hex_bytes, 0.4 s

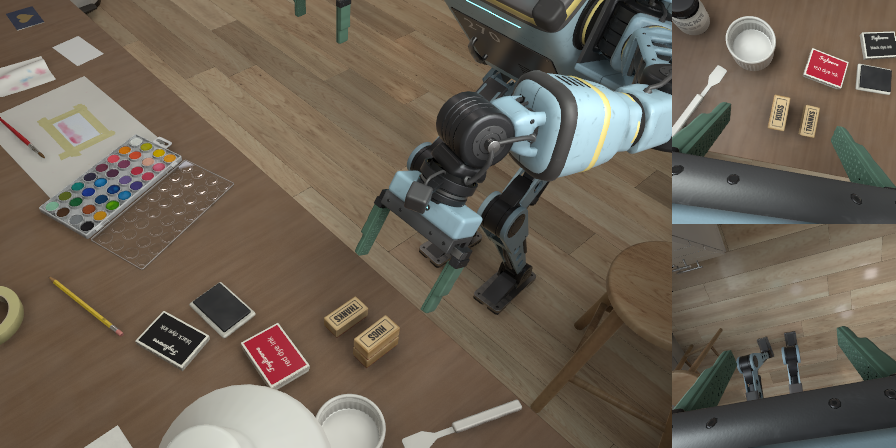R -26 633 1088, 0 100 0, -64 0 76, 110. L 79 660 525, -39 86 -33, -66 -1 75, 110. Camera 820, 0 73 68, 100 0 0

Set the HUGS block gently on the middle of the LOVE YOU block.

8007FF8008008008000007FD7FF7ED800800800000
